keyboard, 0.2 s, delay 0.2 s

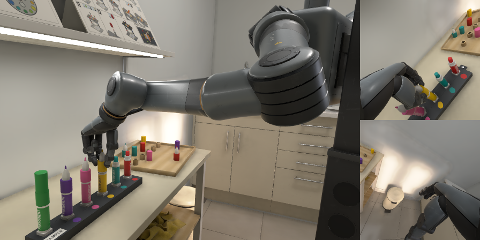R 446 76 1306, 0 100 0, -70 0 71, 96, tips 17 -13 122, 29 106 123, 6 107 125, -18 107 121. L -196 240 650, 0 100 -2, 82 -1 -57, 16, tips 17 -30 123, 25 -64 124, 6 -62 124, -13 -40 60. Base. Camera 358, 1 18 98, 100 -4 0

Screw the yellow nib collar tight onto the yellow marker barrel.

L> a1 e19 x15
